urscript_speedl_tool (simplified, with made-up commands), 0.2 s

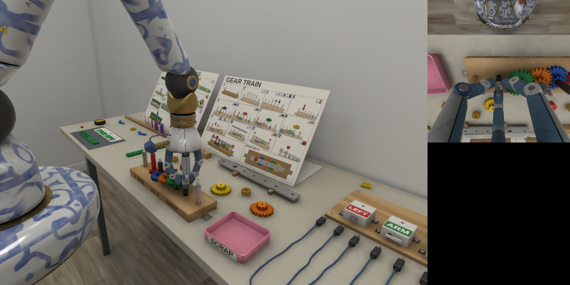R -71 348 615, 0 100 0, -19 0 98, 14, tips 0 -15 146, 13 7 146, -13 7 146. Base. Camera 415, 0 37 93, 100 -1 0

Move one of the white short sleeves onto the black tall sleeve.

speedl(in_tool([0.000, 0.000, -0.044, 0.00, 0.00, 0.00]), a=5)
rq_move(211)
set_thumb([0.000, -0.035, 0.001])
set_index([0.024, 0.016, 0.000])
set_middle([-0.024, 0.018, -0.001])
set_base([0.000, 0.000, 0.00])
